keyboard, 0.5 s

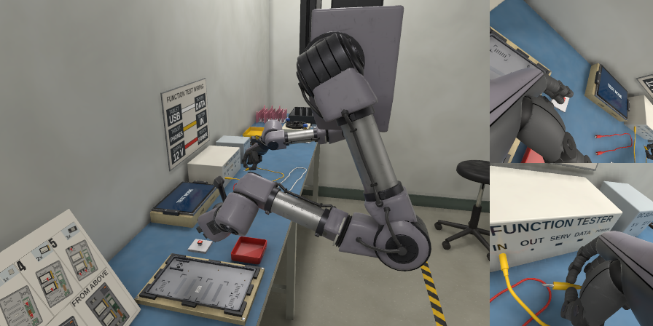R 2 581 1449, -21 96 -20, -46 8 88, 0, tips 15 36 108, 21 54 109, 5 45 63, -12 43 56, -28 40 51. L -77 455 848, 23 23 95, 82 -57 -6, 96, tips 15 12 123, 26 -105 124, 5 -106 125, -16 -106 122, -40 -102 103. Base. Camera 1440, -1 35 94, 100 3 0

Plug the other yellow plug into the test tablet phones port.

R> d1 r1 s10 e19 thumb -1 -1 0 middle 0 0 1
